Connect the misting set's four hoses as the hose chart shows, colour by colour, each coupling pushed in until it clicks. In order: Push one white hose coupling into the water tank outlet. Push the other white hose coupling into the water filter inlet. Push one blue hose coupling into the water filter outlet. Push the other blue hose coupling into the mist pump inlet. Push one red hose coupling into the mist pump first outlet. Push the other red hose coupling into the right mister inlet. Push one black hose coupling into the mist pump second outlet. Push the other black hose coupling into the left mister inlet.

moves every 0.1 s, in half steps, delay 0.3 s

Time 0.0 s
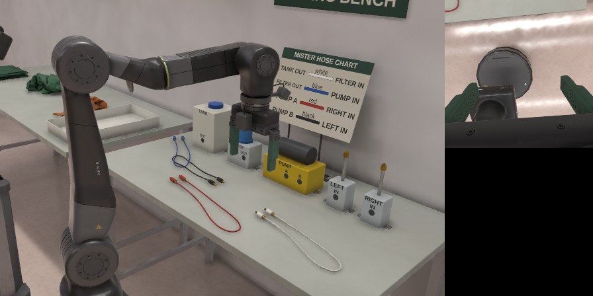C521 R521602498500600500568500426110e432542474

hold
B502503500
B507509500
B514518500
R499500506 B522527500
B528535500
B532541500
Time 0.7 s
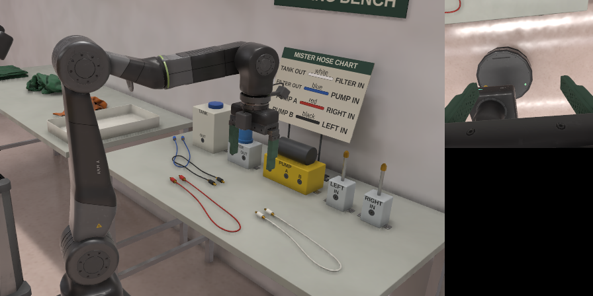C521 R521601499500600500568500426110e432542476

B536546499
B539549499
B540551500
B539551500
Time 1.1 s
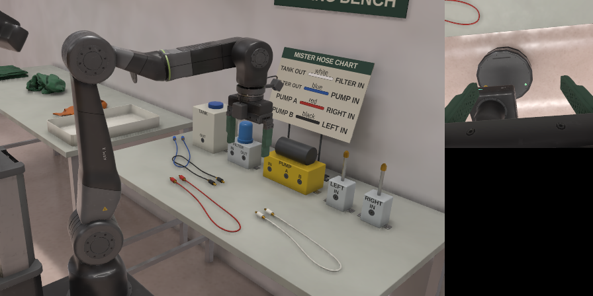C521 R520601521500600500568500426110e430542495

B538549500
B536545500
B532540500
B527534499
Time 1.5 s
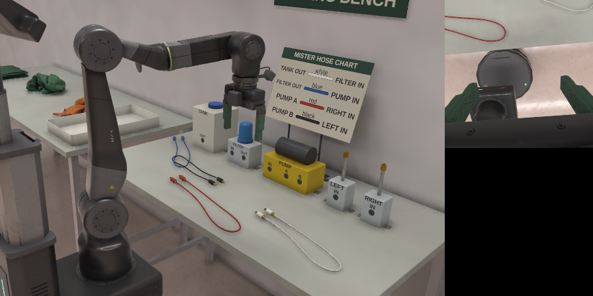C521 R518602546500600500567500426110e428542523

B521526499
B514518500
B507509500
hold
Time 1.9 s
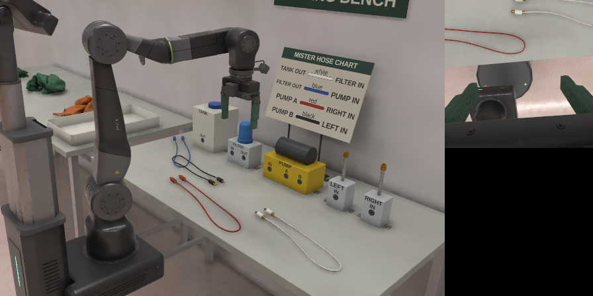C521 R516602571500600500567500426110e427542546

hold
hold
hold
R500502502500500500460
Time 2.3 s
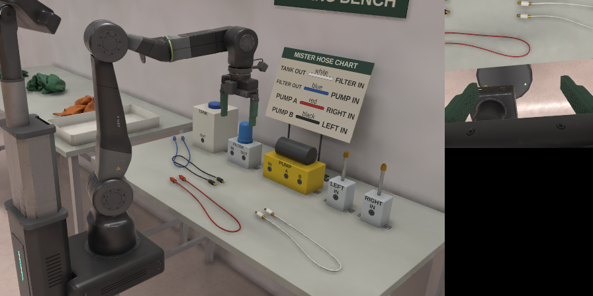C521 R516601575500600500567500426110e426542552

R506514501500498500460
R512528501502494498460
R518536500503486497500
R520540500506480493460
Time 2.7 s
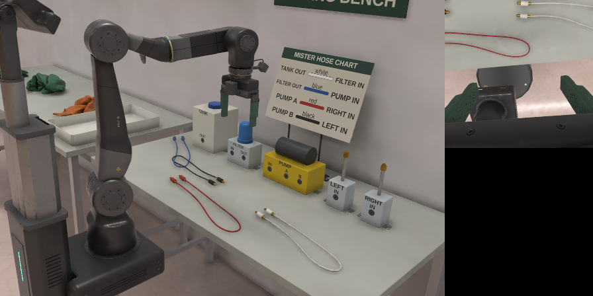C521 R516602575500600500567500426110e426542552

R524548503508472492460
R526554502510466492460
R528556504512464492460
R528556504512464492460
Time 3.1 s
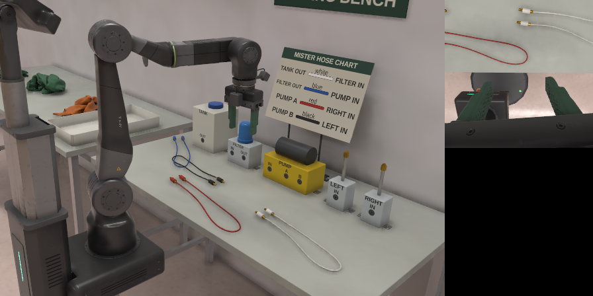C521 R520611575503600504576500435070e429542553

R526554504512464492500
R526554504512464494500
R526554504511466496500
R523556505513466497500
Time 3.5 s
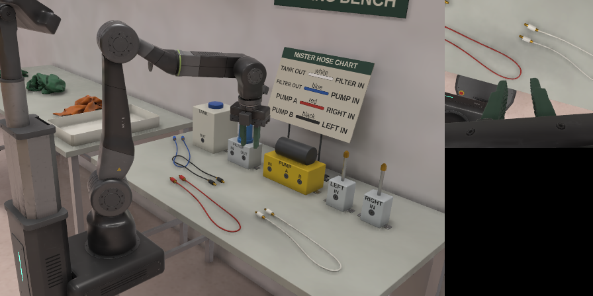C521 R527623576506599514591500458030e433543554

R523556505513464497500
R523556505513464497500
R521556505515464499500
R520554504514464501500
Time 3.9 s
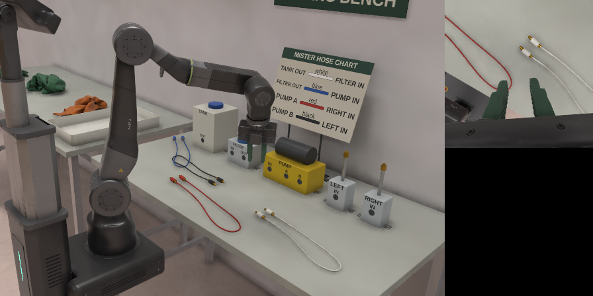C521 R532636577503597524599500484028e443544556

R520554504512464501500
R520556504512464501500
R517556506514464503500
R517556506514464503500
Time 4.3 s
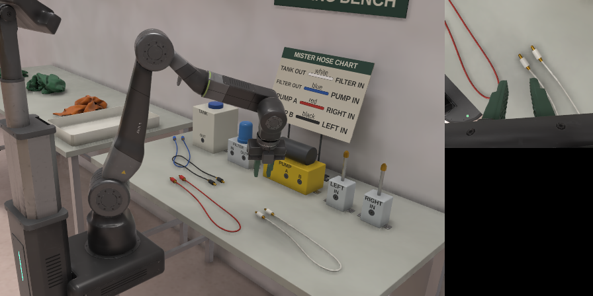C521 R538648578495594534599501512028e456548557

R515556505514464503500
R513556505511466505500
R511552507507474504500
R506546508505482503500
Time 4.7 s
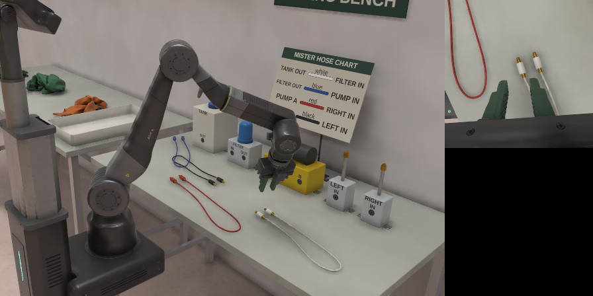C521 R541659579485590540594500535028e473554558

R500536508504490501500
R498524508502496500500
R497510503
hold
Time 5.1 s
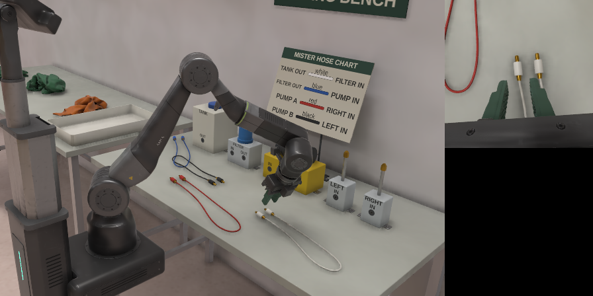C521 R544672581472587542584500555028e486563560

hold
hold
hold
hold
R494496501
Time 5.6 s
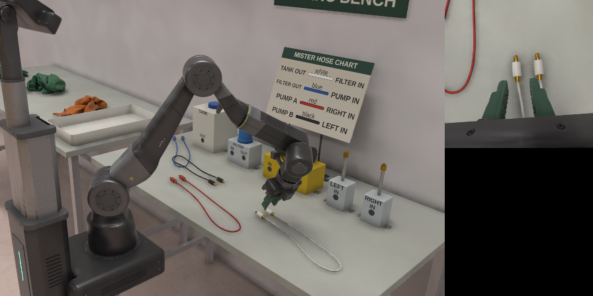C521 R544675581472586542583500556028e488565560

hold
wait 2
R495510503
R490522508
R485530513
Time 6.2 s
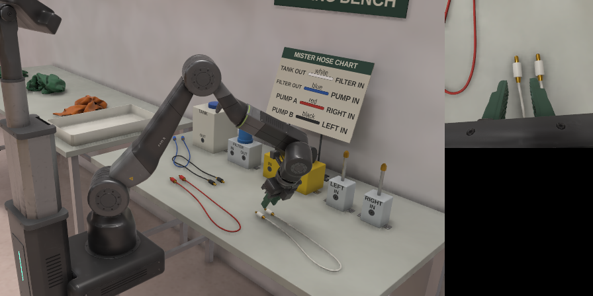C521 R544674581472586542583500555028e488564560

R484532515
R484536517
R484540517
R486532515
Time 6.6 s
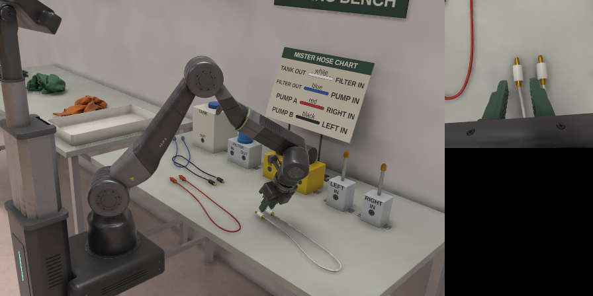C521 R542680583472586542583500555028e489565561

R492518510
R493510505
R495506503
hold
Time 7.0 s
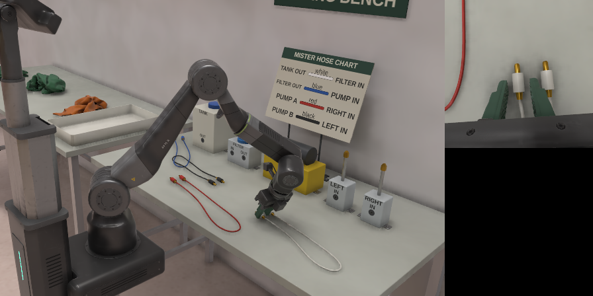C521 R540687587472586542583500556028e492568564

hold
R496498499498498500471
hold
hold
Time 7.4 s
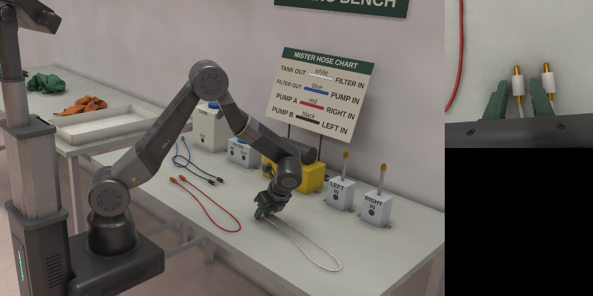C521 R539689587472586542583500555028e493569564

hold
hold
hold
hold
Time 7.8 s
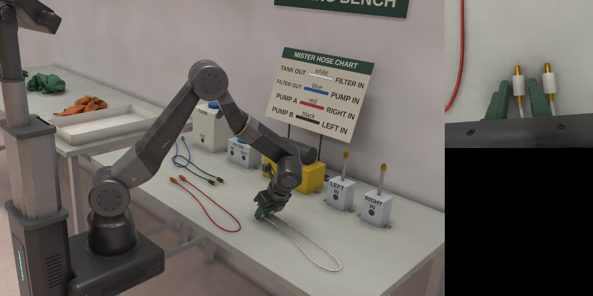C521 R539689587472587541583501556015e492569565

hold
R500482498
R500464500
R491446512500502498500
R481438531500506498500
R464444558500512500500
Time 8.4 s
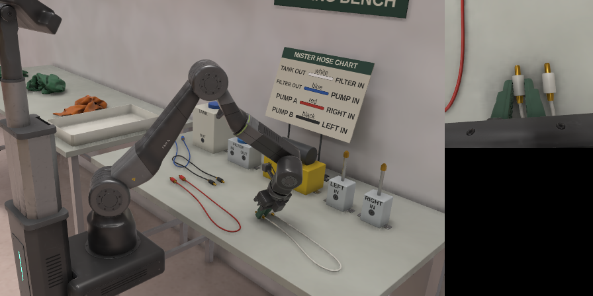C521 R540687587472587541583501556014e492568565

R453456582502520500500
R448468593502526500500
R446478594500530500500
R446484596500530500500
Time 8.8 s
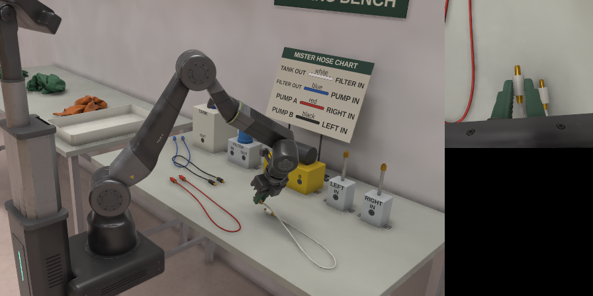C521 R536676594474587542585500552014e482561566

R446488596502530500500
R446490596502530500500
R446492596500530500500
R446494596500530500500
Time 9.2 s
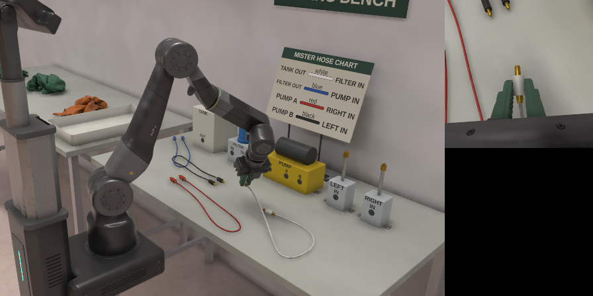C521 R526671612483587546594500535014e468554572

R446496594502528500500
R446494594502528500500
R446496594502530500500
R446496594500530498500
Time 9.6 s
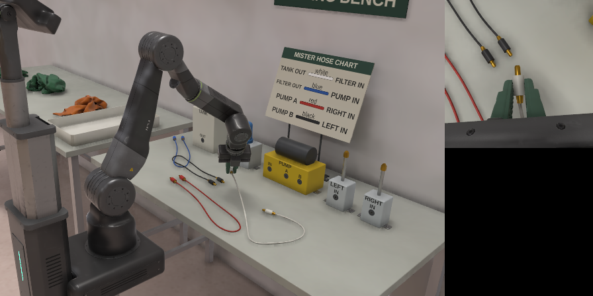C521 R513669637495587549600500510014e457551578

R446498594500530500500
R446500594502530500500
R448500593502530500500
R446500592502532500500
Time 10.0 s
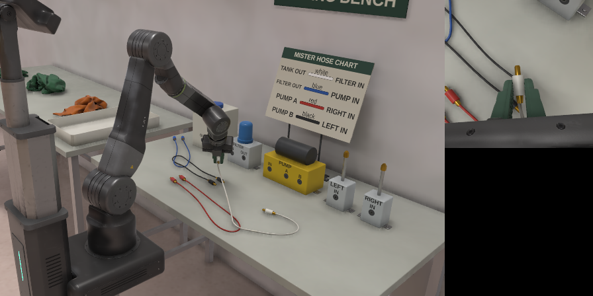C521 R503669655505587550600500491014e448551586

R446500594502532500500
R446502594502530500500
R446504592502530500500
R447506591502530500500
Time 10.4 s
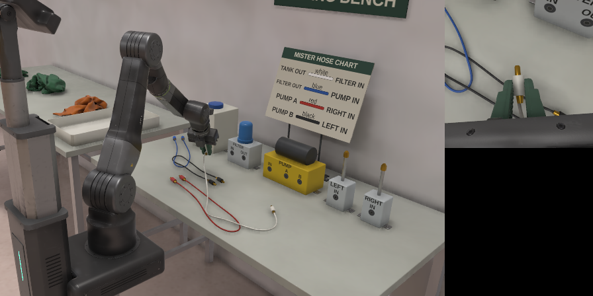C521 R491669676516587547595500469014e441554597

R449510591502530500500
R451516589502530500500
R457522591502528500500
R484528591502524500500
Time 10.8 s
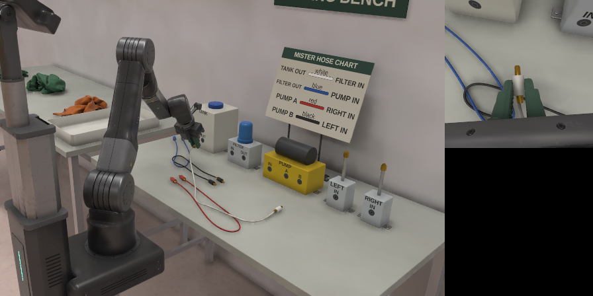C521 R478670700527587542584500446014e434561610

R509534586500518500500
R526526565500510500500
R532510542
R528498523
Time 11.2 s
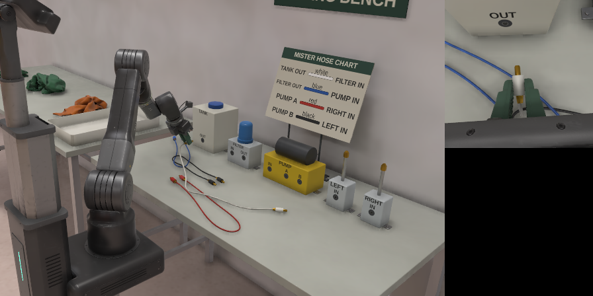C521 R470676721535587535571500429014e429574627

R518498510
R507498504
hold
hold
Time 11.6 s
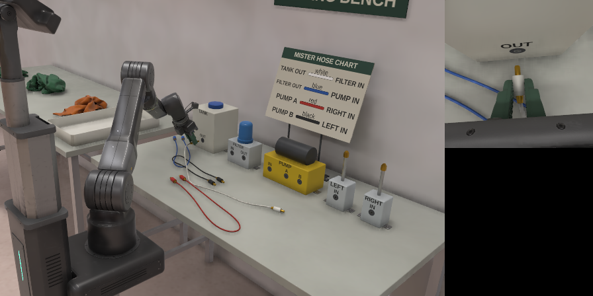C521 R476679732537587534568500426014e432584635

hold
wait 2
R503498495
hold
hold
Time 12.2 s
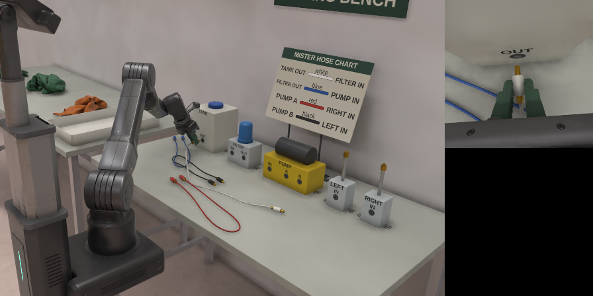C521 R477680733537587534568500426014e432585636

hold
R502496502502500498500
R506496508
R508498508
R511498507
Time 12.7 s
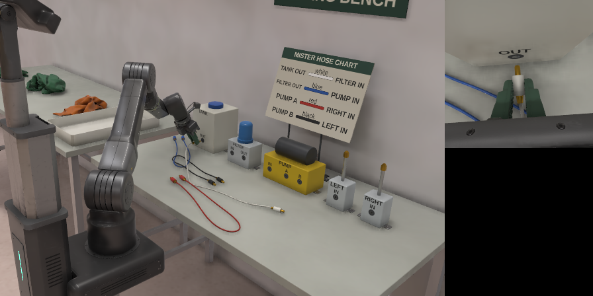C521 R477680733537587534568500426014e433584636

R511498507
R511498507
R510498508
R514496511
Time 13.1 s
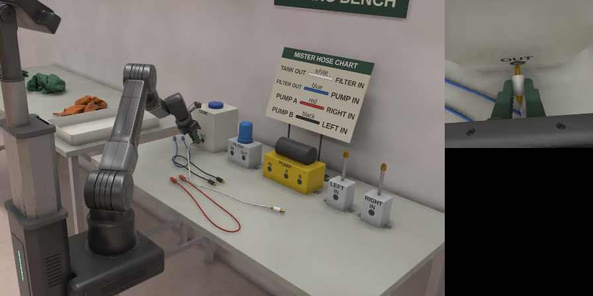C521 R479679735538586534568500426014e433586637

R517498514502500498500
R517498514505500497500
R519498517
R520498519
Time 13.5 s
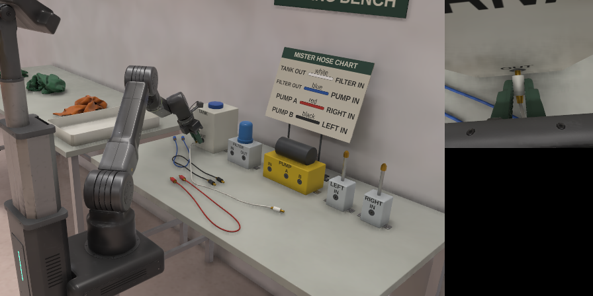C521 R481679736537587533567500426014e434588638

R518498518
R517498516505498495500
hold
hold
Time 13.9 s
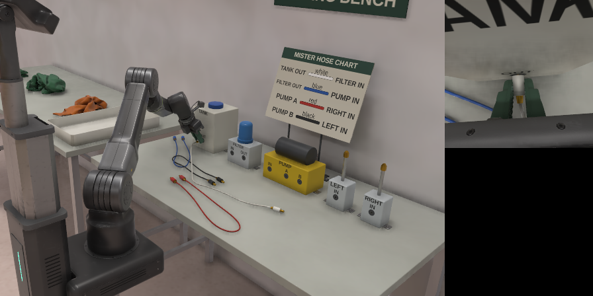C521 R482679737538587533567499426014e435590639

R510498508507498497500
R503498503504498499500
R498498498
R495498493502500498500
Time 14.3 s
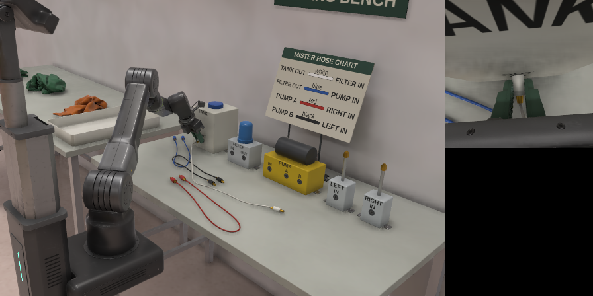C521 R482679737538587533567499426014e435590639

hold
hold
R499496496 B500500500
hold
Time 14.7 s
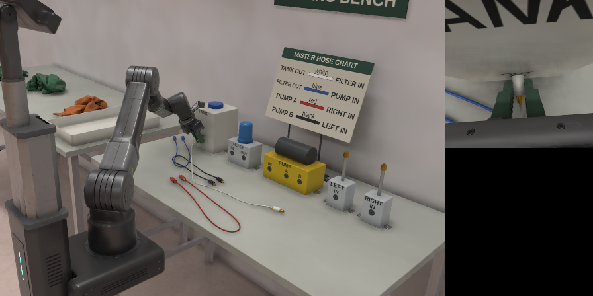C521 R482680737538586535568500426014e435588638

hold
hold
hold
hold
hold
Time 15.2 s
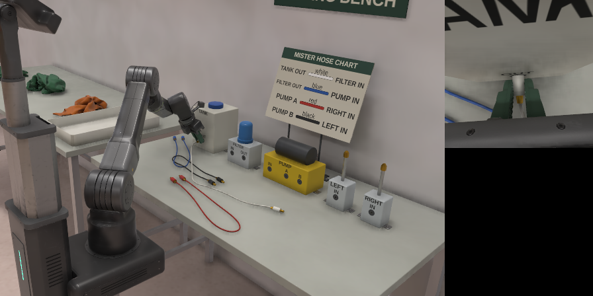C521 R482680737538586535568500426014e435588638

hold
R498498498500500500514
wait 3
R501496496
R496488491
R487476483
R485464468500502500500
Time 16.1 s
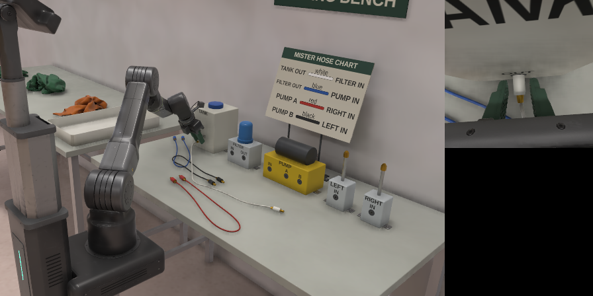C521 R482680737538586535568500426028e435588638

R490458455
R503460433500508500500
R521468408500518500500
R536478395500526502500
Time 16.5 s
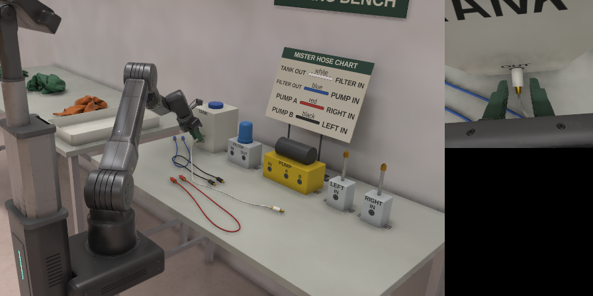C521 R480676735538586535568500426028e433583635

R545488393500530502500
R548494396500530500500
R552496397498532500500
R554496397498532500500
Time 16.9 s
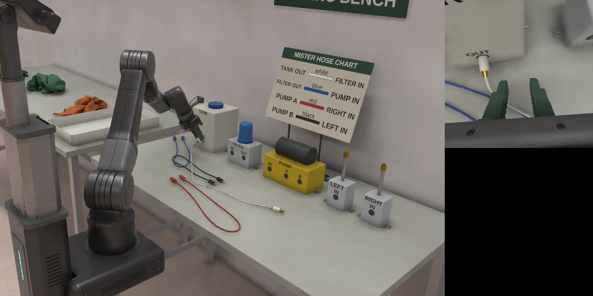C521 R484669716541586530558500419028e434571623

R556498398500532500500
R556498398500532500500
R556496398500532500500
R556498398500530500500
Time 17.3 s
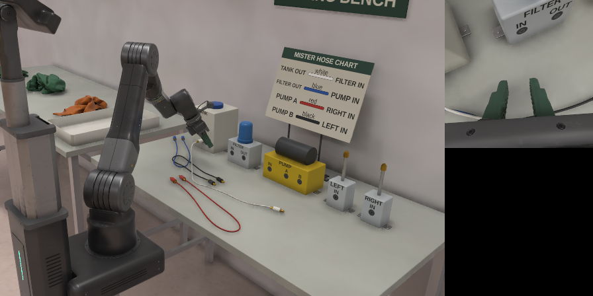C521 R495668693547586519537500407028e438564614

R556498398498532500500
R557498400498532500500
R557498400500530500500
R557498400500530500500
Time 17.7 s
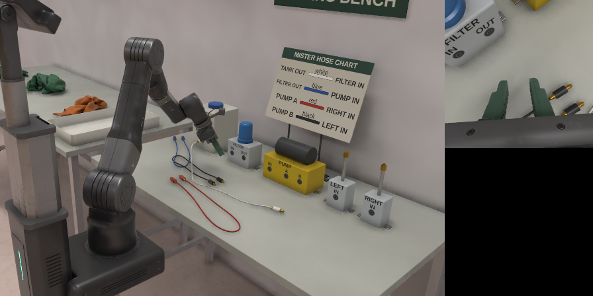C521 R507668671550586508514501401028e443559605

R555498400500532500500
R555500400500532500500
R555500400500532500500
R555500402498532500500
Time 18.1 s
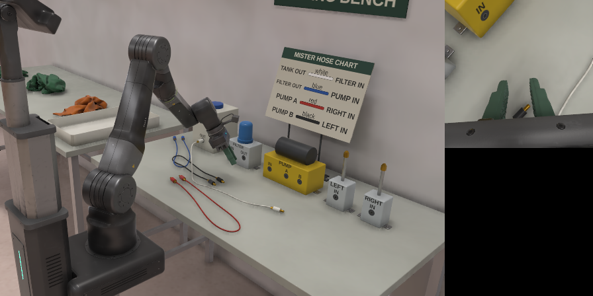C521 R520668649550586496491501400028e448556598

R555502402498532500500
R555506402500530500500
R554510404500528500500
R547516418498520500500
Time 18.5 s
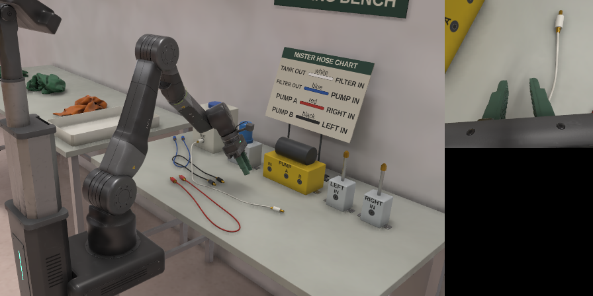C521 R532668628547587484467500406028e455555592

R537522443498512498500
R524524464
R515520481500502500500
R506512491
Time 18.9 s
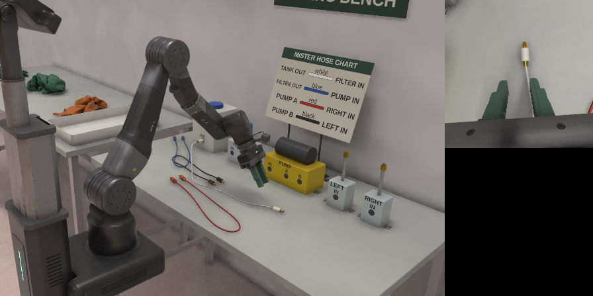C521 R544671607542587474449500414028e463557587

R502504498
hold
hold
hold
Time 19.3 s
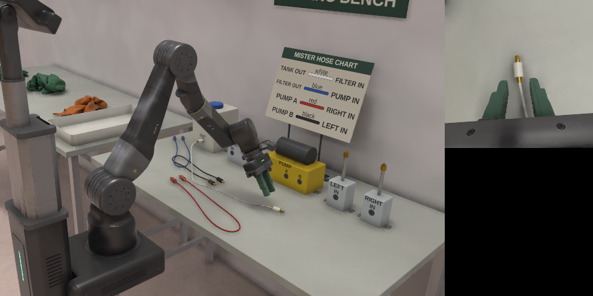C521 R548675602542587473446500416028e468559587

hold
hold
R498500502
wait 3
R506514493
R513532487500498498500
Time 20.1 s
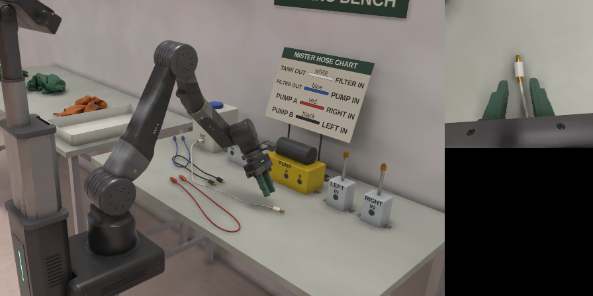C521 R548676603542587473446500416028e468559588

R520542484
R520542486500498500500
R517536487
R512526490
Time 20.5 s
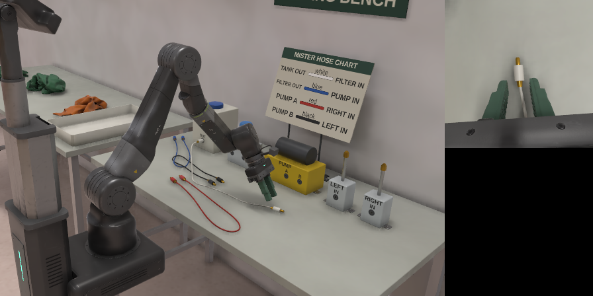C521 R550680601543586473447500415028e471561588

R506516493
R503508497500500500472
R500502498
hold
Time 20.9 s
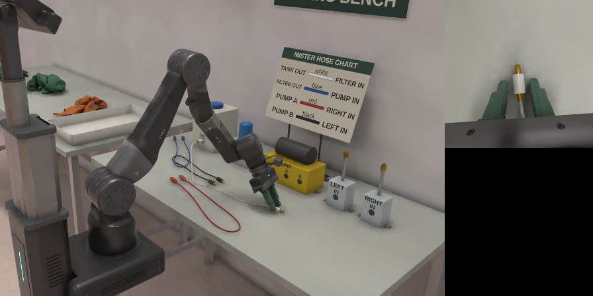C521 R554688599543587474448500415028e477565590

hold
hold
hold
hold
